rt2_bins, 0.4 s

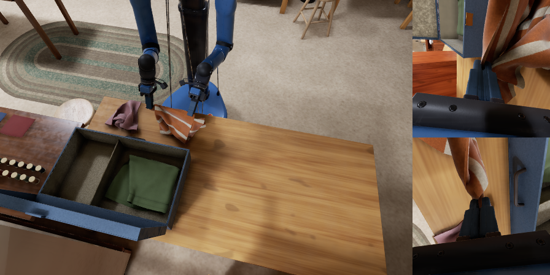R 528 -58 162, 42 1 -91, 91 4 42, 6. L 528 158 165, 85 -11 -52, -51 7 -86, 3. Base. Camera 1170 414 1170, -46 -13 -88, -25 97 -1

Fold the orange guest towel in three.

0 131 128 138 129 120 128 255 129 129 135 127 131 132 254 128 128 128
